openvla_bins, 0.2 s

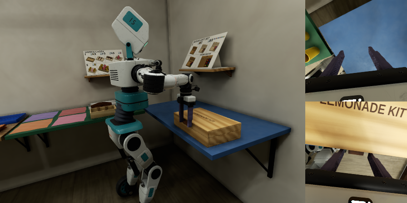R 194 125 933, 2 98 22, 34 20 -92, 81. L 72 -117 1565, 7 97 23, 99 -10 10, 82. Base. Camera 1234, -8 -97 -23

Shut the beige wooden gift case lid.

127 117 125 128 128 128 181 128 128 128 128 128 128 180 128 128 128
